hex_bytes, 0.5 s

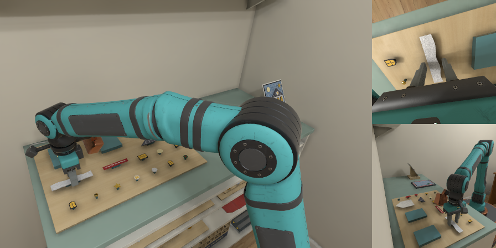R -330 602 550, 0 100 0, -59 0 81, 39. Camera 1417, 4 55 83, 100 -8 0

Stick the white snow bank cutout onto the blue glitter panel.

7FC80880B800800800C82
